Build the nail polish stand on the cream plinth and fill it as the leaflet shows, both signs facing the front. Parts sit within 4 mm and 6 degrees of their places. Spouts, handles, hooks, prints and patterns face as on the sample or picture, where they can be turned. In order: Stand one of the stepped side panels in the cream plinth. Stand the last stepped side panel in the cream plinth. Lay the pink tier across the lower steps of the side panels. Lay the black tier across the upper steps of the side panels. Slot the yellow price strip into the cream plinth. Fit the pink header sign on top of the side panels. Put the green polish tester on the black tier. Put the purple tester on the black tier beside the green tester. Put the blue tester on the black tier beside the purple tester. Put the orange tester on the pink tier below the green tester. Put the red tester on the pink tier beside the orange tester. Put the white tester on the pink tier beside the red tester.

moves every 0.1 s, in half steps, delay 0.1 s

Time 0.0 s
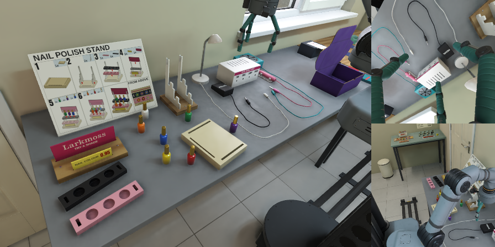C540 R575584479500600500417500444128e621491447

hold
B500502500
B500507500
B500514500
B500522500
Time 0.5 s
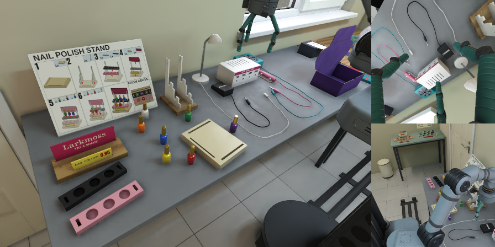C540 R574584478500600500417500444128e621491447

B500529500
B500536500
B500542500
B499548500
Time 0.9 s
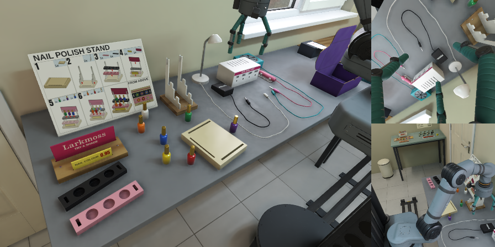C540 R563584470500600500417500444128e611491440

B499553500
B500558500
B500562499
B500565499
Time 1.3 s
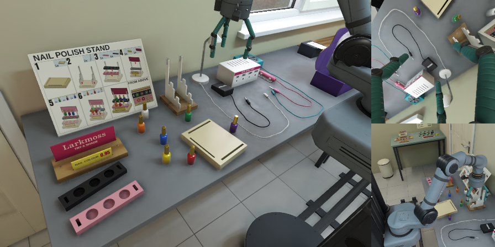C540 R543584457500600500417500444128e592491427

B500568500
B499570500
B499571500
B500572500
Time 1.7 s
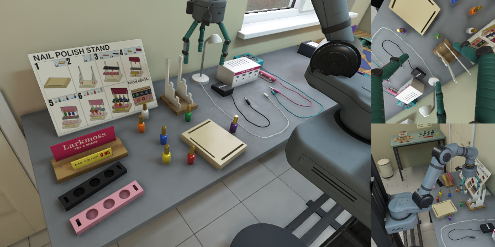C540 R519584440501600500417500444128e568491411

B500572500
B499572500
B499570499
B500567499
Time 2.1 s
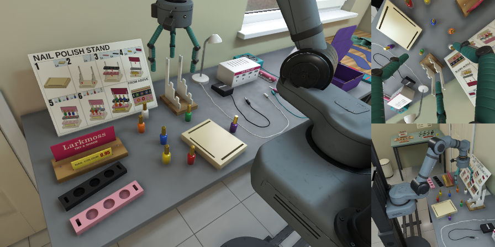C540 R493584422501600500417500444128e543491393

B500565500
B499561500
B499557500
B500552500
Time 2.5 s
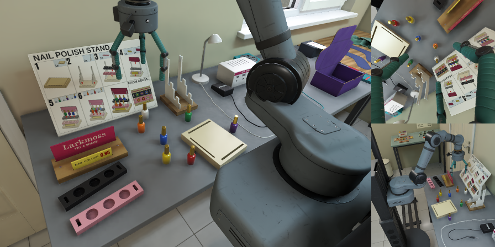C540 R470584406501600500417500444128e519491377

B500546500
B500540500
B500534500
B499527500
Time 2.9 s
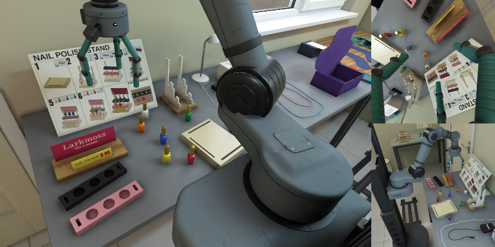C540 R454584396501600500417501444128e502491365

B500520500
B501513500
B500506500
hold
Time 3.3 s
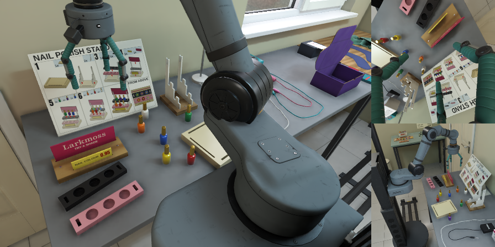C540 R448584391501600500417501444128e495491360

hold
hold
hold
hold
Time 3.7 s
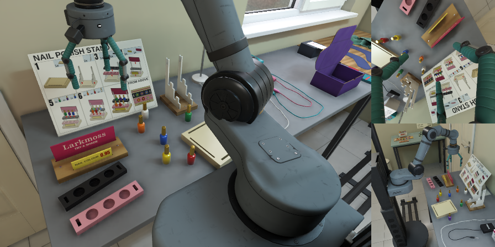C540 R448584391500600500417500444128e495491360

hold
hold
hold
R509500513500500500460
R522500530502500502460
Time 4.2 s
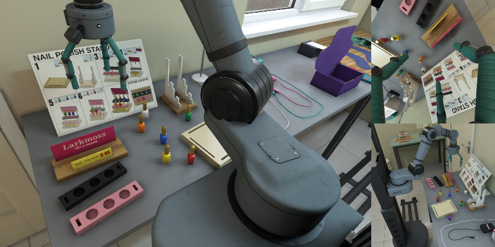C540 R448584391500600500417500444128e495491360

R538500551504500502460
R549500566504500502460
R558502579504498502460
R561502583506498504460
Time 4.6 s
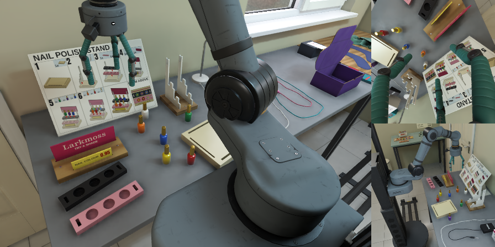C540 R455584401499600502417500444109e499491364

R563500585506500504460
R563500585506500504460
R563500585506500502500
R563500587508500503500
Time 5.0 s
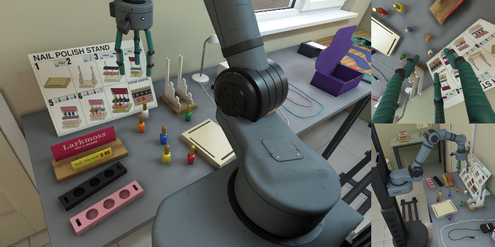C540 R469584419496600505418499443073e508492372

R561500587508500505500
R563500585506500504500
R563500585506498502500
R560502581506498502500
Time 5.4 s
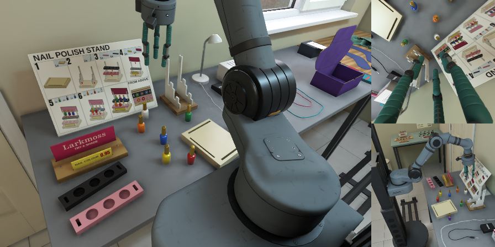C540 R483584438493599509418500443051e515496381

R549510568506500502500
R540520555506500502500
R529546542506500502500
R520570530
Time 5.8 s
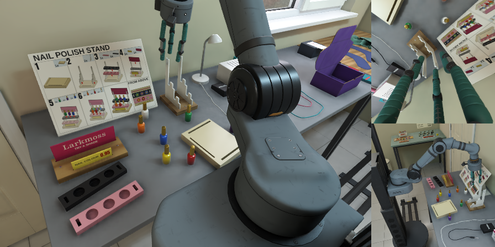C540 R494587453491599512419500442051e521502389

R511584517
R504580506
R500562500
R500540500
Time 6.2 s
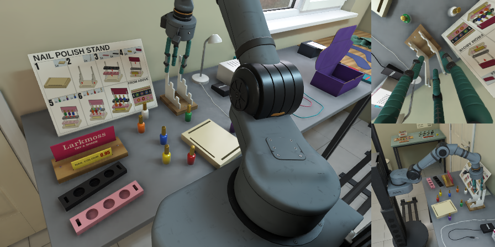C540 R497603457491599513419500442051e522508395

R498518500
hold
hold
hold
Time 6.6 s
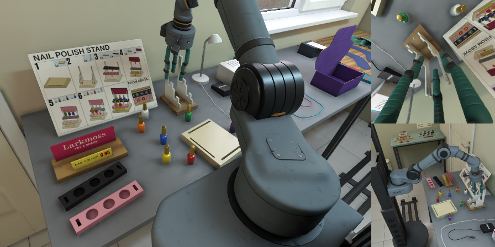C540 R497608457491599514418500442051e522510396

R498512498500500500483
R496526496500502500500
R494538496
R494544496
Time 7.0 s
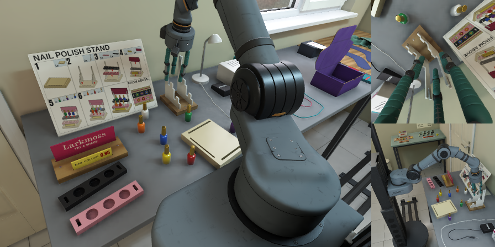C540 R497611457491599514418500443045e521511397

R498548498
R500546500
R500538500
R500530500
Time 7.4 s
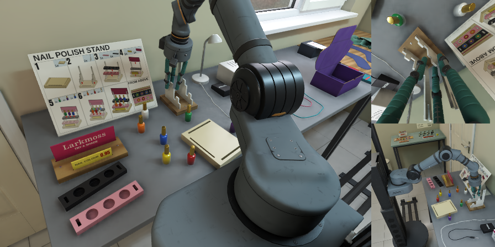C540 R496621456491599514418500443034e520515399

R500520500
R500510500
hold
R500500500
